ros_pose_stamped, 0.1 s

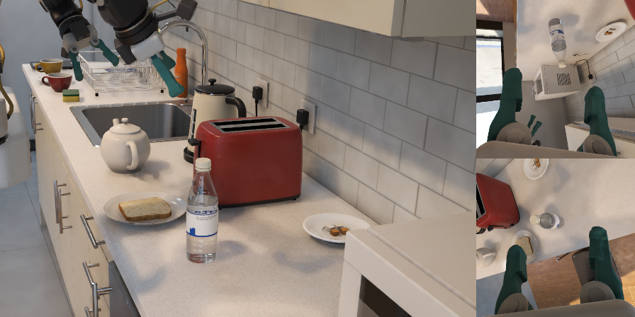R 378 -203 419, 58 18 -80, -12 -95 -30, 72. L 337 224 355, 33 -60 -73, 94 13 32, 72. Camera 79 -1200 627, 37 87 -32, 92 -38 4
right_pose: {position: {x: 0.3784, y: -0.2026, z: 0.4188}, orientation: {x: -0.942, y: 0.103, z: -0.292, w: 0.126}}
right_gripper: {position: 0.0720}
left_pose: {position: {x: 0.3373, y: 0.2243, z: 0.3552}, orientation: {x: 0.653, y: 0.662, z: -0.104, w: 0.353}}
left_gripper: {position: 0.0720}

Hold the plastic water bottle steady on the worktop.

right_pose: {position: {x: 0.3873, y: -0.1988, z: 0.3798}, orientation: {x: -0.908, y: 0.307, z: -0.217, w: 0.184}}
left_pose: {position: {x: 0.3580, y: 0.2073, z: 0.3523}, orientation: {x: 0.702, y: 0.641, z: -0.092, w: 0.296}}
